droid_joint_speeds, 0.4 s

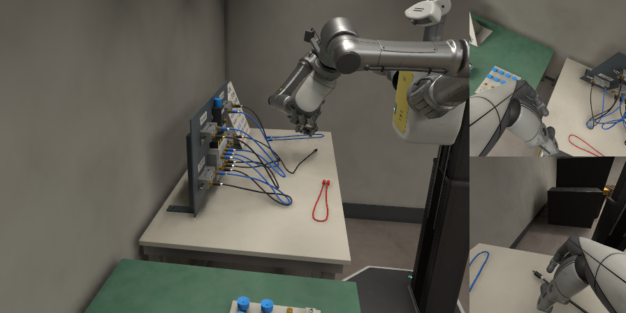R joints 85 59 -115 92 -77 91 57, 460 -392 115, 6 -55 -83, -99 5 -11, 12, tips 16 31 122, 18 70 124, 7 47 80, -11 44 71. L joints 43 117 -44 87 -46 80 -133, 458 503 463, -12 -74 -66, -60 -48 64, 12, tips 16 -31 122, 18 -71 124, 7 -47 80, -11 -43 71. Torso joints 744. Base. Camera 471 1555 759, 16 -91 -37, -99 -17 0

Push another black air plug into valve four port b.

[-0.33, 0.00, 0.01, -0.29, 0.33, -0.08, 0.15, 0.89, 0.000, 0.000, 0.000, 0.000, 0.000, 0.000, 0.000, 0.000, 0.000, 0.000, 0.000, 0.000, 0.00, 0.00, 0.00, 0.00, 0.00, 0.00, -0.01, 0.89, 0.000, 0.000, 0.000, 0.000, 0.000, 0.000, 0.000, 0.000, 0.000, 0.000, 0.000, 0.000, 0.000, 0.000, 0.000, 0.000]
